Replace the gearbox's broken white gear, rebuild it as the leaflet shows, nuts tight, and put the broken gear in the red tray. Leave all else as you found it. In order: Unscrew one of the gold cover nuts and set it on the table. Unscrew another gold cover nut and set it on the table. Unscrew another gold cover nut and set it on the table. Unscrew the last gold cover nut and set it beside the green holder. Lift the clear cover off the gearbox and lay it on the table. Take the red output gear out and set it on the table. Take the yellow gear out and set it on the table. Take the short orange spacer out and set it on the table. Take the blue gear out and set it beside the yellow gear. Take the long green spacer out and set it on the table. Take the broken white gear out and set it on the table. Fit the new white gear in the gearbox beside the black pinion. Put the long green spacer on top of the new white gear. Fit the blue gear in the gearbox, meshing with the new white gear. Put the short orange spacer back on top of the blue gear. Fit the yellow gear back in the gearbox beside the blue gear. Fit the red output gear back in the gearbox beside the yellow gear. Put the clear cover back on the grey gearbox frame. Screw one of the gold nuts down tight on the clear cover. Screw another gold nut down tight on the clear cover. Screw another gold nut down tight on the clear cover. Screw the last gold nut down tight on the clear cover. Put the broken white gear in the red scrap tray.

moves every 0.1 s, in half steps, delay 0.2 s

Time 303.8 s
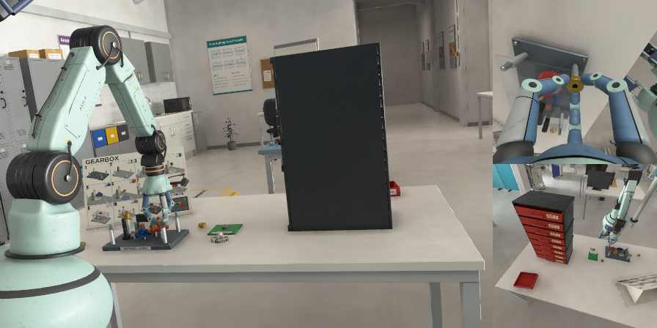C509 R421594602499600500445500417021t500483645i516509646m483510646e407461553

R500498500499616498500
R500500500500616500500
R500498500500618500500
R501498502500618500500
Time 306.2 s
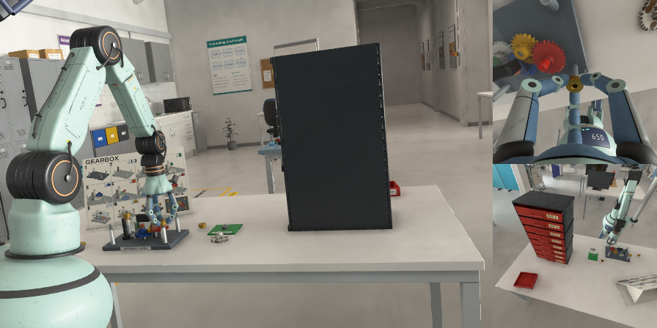C509 R421594602499600500538500408021t500482646i516509646m483509645e407461553

hold
R501500502500502500500
hold
R500498500
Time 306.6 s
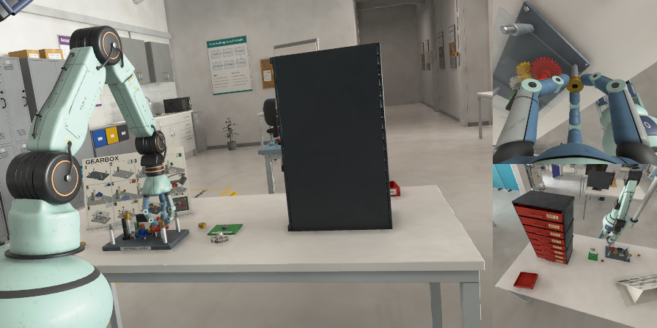C509 R421594602500600500498500400021t500482645i516509646m483509645e407461553

Rt500510496i488493494m512492494
Rt500503498i496497498m504497498
Rt500499500i501501500m499501500
Rt500497500i502502500m497502500
Rt500495500i504502500m496502500
Rt500493500i506503500m495503500
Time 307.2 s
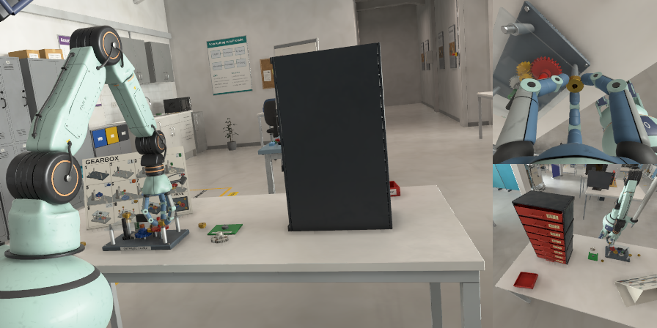C509 R421594602500600500498500400025t500481646i517510646m481510646e407461553

Rm497502500
Rt500497501
R500500500500492500500m500501501
R500500500500452500500
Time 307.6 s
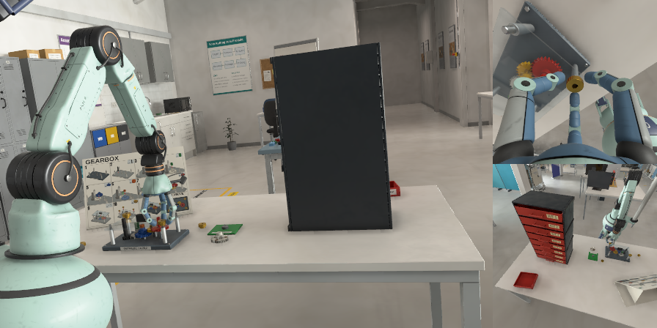C509 R421594602499600500498500400037t500474646i523513646m477513646e407461553

R500500500500408500500
R500500500500388500500
R500500500501382502500
R500500500501384502500
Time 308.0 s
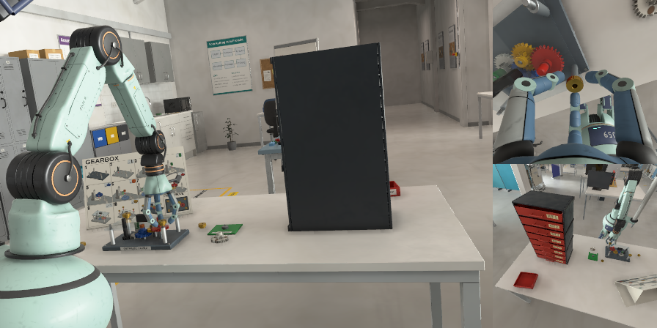C509 R421594602500600500544500410038t500473647i523514646m477514647e407461553

R502500499500386500500
R500500500500384500500
R500500500501384502500
R500500500501384502500
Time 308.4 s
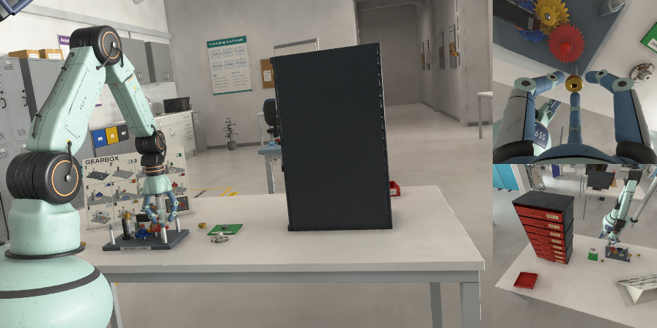C509 R421594602500600500599500489038t500473647i523514646m477514647e406461553

R500500500500382500500
R500500500500384500500
R500500500500384500500
R500500500500384500500
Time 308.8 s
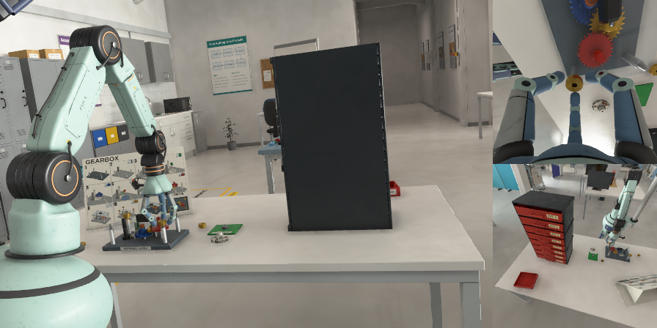C509 R421594602500600500578500562038t500473647i523514646m477514647e407461553

R500500500500384500500
R500500500500384500500
R500500500500382500500
R500500500498384501500
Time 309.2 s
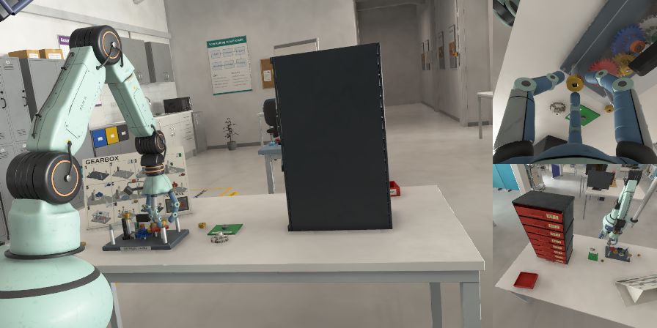C509 R421594602500600500501500600038t500473647i523514646m477514647e406461553

R500500500498384501500
R500500500500382500500
R500500500500384500500
R500500500500384500500
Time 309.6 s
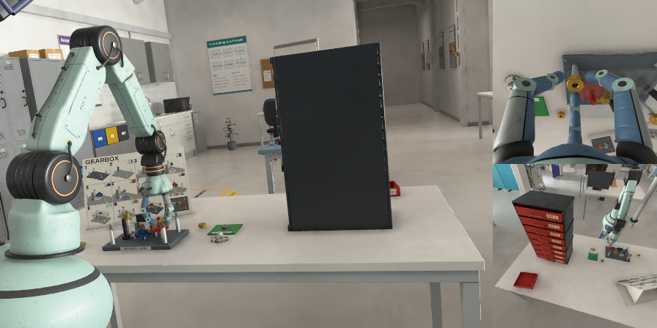C509 R421594602500600500423500563038t500473647i523514646m477514647e407461553

R500500500501382502500
R500500500501384502500
R500500500500384500500
R500500500500384500500
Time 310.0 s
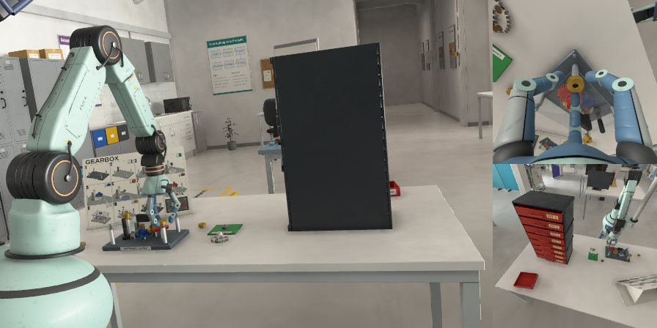C509 R421594602499600500405499469038t500473647i523514646m477514647e407461553

R500500500500392500500
R500500500500434500500
R500500500500478500500
hold
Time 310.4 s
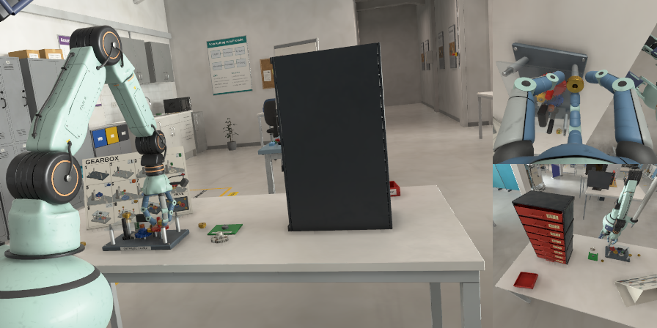C509 R421594602500600500447500415038t500473647i523514646m477514647e407461553

hold
Rt500505500i497498501m505497500
hold
Rt500505500i496498500m505497500
Rt500504500i495497500m504497500
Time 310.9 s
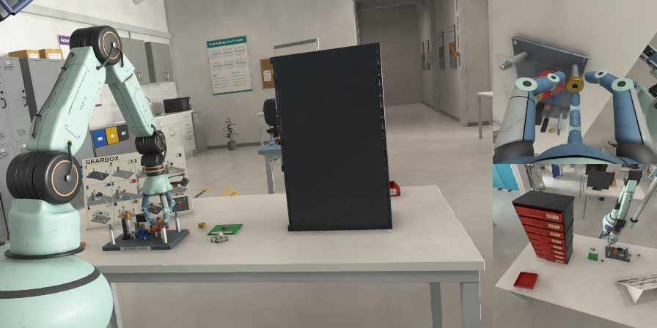C509 R421594602500600500451500413034t500476647i522513647m479513647e407461553

Rt500503499i496497498m504497498
Rt500507497i491494496m510494495
R500500500500526500500t500510495i488493493m514492492
R500500500500572500500m513492493
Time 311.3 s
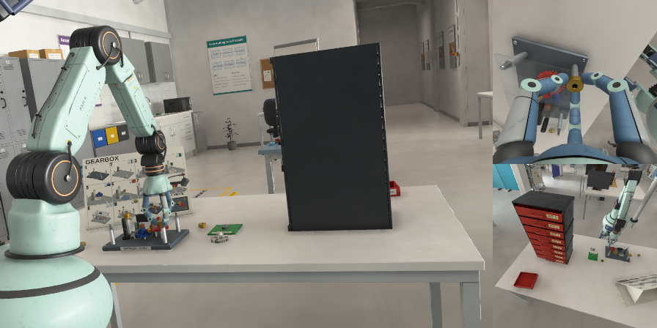C509 R421594602500600500451500413024t500480646i518510646m483510647e407461553

R500500500500606500500
R500500500500616500500i488495494m512491493
R501500502499616498500t500510496i486495494m514490492
R501498502499618498500t500511495i484494492m516489491
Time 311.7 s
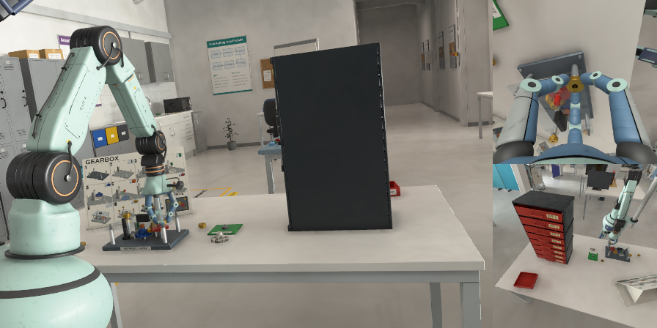C509 R421594602499600500411499455021t500482645i517508645m484510646e407461553

R501498502500618500500t500512494i483493491m517488490
R501500502500616500500m516488490
R501500502500616500500
R501498502499616498500
